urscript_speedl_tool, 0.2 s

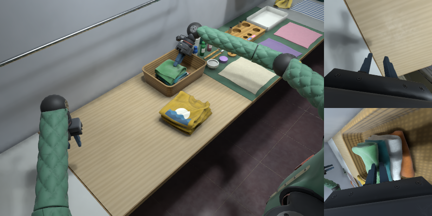R 95 935 1259, -46 75 -47, 53 66 54, 9. L -330 875 656, 9 100 2, 98 -9 18, 33. Base. Camera 1027, 1 71 70, 100 -2 0

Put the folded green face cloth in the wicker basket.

speedl(in_tool([-0.005, 0.005, -0.002, -0.16, 0.01, 0.05]), a=5) # right
rq_move(210) # right
speedl(in_tool([0.000, 0.000, 0.000, 0.00, 0.00, 0.00]), a=5) # left
rq_move(180) # left
set_base([0.000, 0.000, 0.00])
